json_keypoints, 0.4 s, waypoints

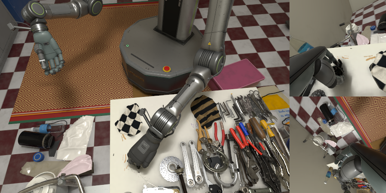R 692 -113 255, 50 87 0, 0 0 -100, 18, tips 18 38 148, 25 74 149, 5 73 149, -15 75 145, -33 77 130. L 680 370 23, 0 0 -100, -100 9 0, 23, tips 19 -29 148, 18 -85 149, 7 -54 75, -12 -51 66, -26 -49 60. Camera 807 519 830, -40 -34 -85, -64 77 -1
{"right": {"points": [631.8, -216.6, 255.1, 692.0, -112.7, 273.6, 692.0, -112.9, 235.5], "thumb": [18.1, 37.6, 148.2], "index": [24.9, 73.7, 148.8], "middle": [4.8, 73.4, 149.3], "ring": [-14.8, 74.6, 144.8], "little": [-32.9, 76.7, 129.9]}, "left": {"points": [680.2, 370.7, 143.1, 658.9, 372.4, 23.1, 701.3, 368.5, 23.1], "thumb": [19.0, -29.3, 147.5], "index": [17.9, -85.4, 149.1], "middle": [7.3, -54.0, 74.9], "ring": [-12.5, -51.0, 66.4], "little": [-26.2, -49.5, 60.5]}}

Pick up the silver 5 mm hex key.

{"right": {"points": [632.0, -216.5, 255.0, 692.2, -112.6, 273.5, 692.1, -112.8, 235.4], "ring": [-14.8, 74.5, 144.9], "little": [-32.7, 77.3, 129.9]}, "left": {"points": [680.0, 370.3, 142.2, 657.9, 372.2, 22.2, 701.9, 368.2, 22.2], "thumb": [19.0, -28.4, 147.4], "index": [17.9, -86.5, 149.1], "middle": [7.3, -53.5, 75.1], "ring": [-12.3, -51.3, 66.4], "little": [-25.5, -49.1, 61.2]}}
